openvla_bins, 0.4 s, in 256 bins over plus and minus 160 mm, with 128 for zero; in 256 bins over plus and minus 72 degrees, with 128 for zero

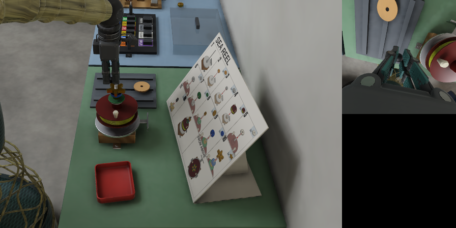R -191 -119 1279, -6 75 66, 4 66 -75, 14. Camera 881, 6 -74 -67

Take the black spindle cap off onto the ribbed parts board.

125 157 154 128 128 128 17
